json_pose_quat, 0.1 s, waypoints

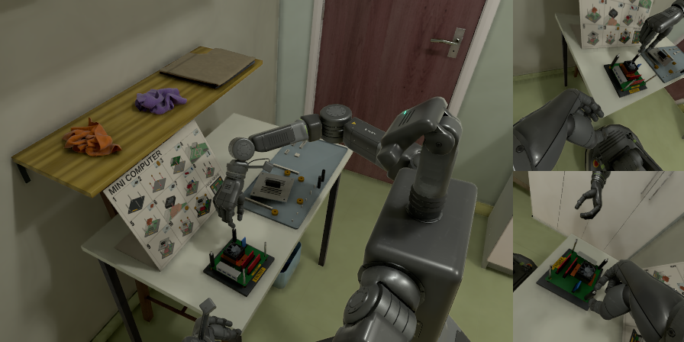R 500 -42 109, -15 0 -99, 5 100 -1, 9, tips 15 29 124, 15 64 125, 6 43 74, -10 40 66, -22 39 59. L 333 256 95, -42 -66 -62, -90 23 37, 20, tips 15 -29 124, 21 -64 125, 4 -64 125, -12 -65 122, -27 -67 109. Base. Camera 43 653 990, 37 -67 -64, -87 -49 0
{"right": {"position": [0.500, -0.042, 0.109], "rotation": [0.073, -0.023, -0.997, 0.002], "gripper": 0.009, "thumb": [0.015, 0.029, 0.124], "index": [0.015, 0.064, 0.125], "middle": [0.006, 0.043, 0.074], "ring": [-0.010, 0.040, 0.066], "little": [-0.022, 0.039, 0.059]}, "left": {"position": [0.333, 0.256, 0.095], "rotation": [0.420, 0.613, -0.661, 0.107], "gripper": 0.020, "thumb": [0.015, -0.029, 0.124], "index": [0.021, -0.064, 0.125], "middle": [0.004, -0.064, 0.125], "ring": [-0.012, -0.065, 0.122], "little": [-0.027, -0.067, 0.109]}, "base": [0.000, 0.000, 0.000]}

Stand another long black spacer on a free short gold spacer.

{"right": {"position": [0.464, -0.151, 0.128], "rotation": [0.073, 0.058, -0.996, 0.005], "gripper": 0.011, "thumb": [0.016, 0.028, 0.124], "index": [0.015, 0.065, 0.125], "middle": [0.006, 0.044, 0.074], "ring": [-0.010, 0.041, 0.065], "little": [-0.021, 0.039, 0.059]}, "left": {"rotation": [0.417, 0.614, -0.662, 0.105], "gripper": 0.019, "index": [0.021, -0.064, 0.126]}}
